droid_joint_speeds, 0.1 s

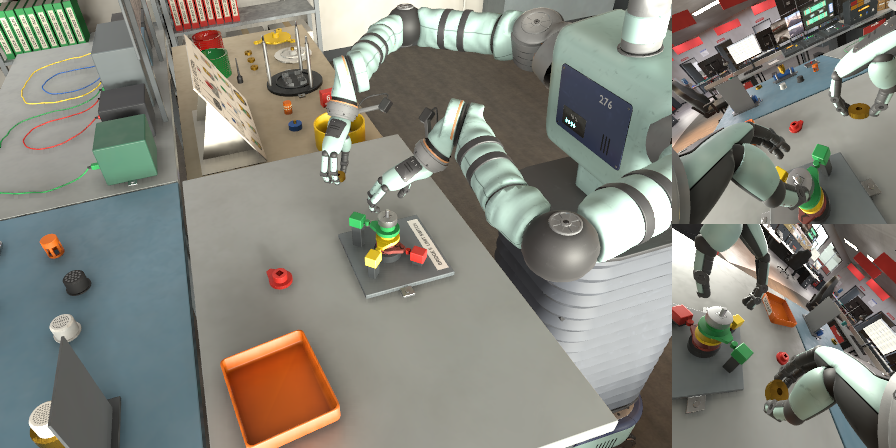R joints 74 67 -61 104 100 -64 29, 536 -170 140, 0 0 -100, 73 69 0, 24, tips 13 21 104, 20 58 105, 5 58 106. L joints 85 33 -67 114 80 -111 152, 474 -41 151, 9 -34 -94, -97 -25 0, 47, tips 13 -9 104, 20 -70 105, 5 -69 105. Torso joints 251. Base. Camera 736 682 754, -16 -74 -65, -96 27 -7

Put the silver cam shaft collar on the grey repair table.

[-0.05, -0.02, -0.30, 0.11, -1.10, -0.32, 2.11, 0.88, -0.007, -0.015, 0.001, 0.000, 0.000, 0.000, 0.000, 0.000, 0.000, 0.00, -0.03, 0.00, -0.04, -0.01, 0.01, -0.02, 0.41, 0.000, 0.000, 0.000, 0.000, 0.000, 0.000, 0.000, 0.000, 0.000, 0.000, 0.000, 0.000, 0.00]
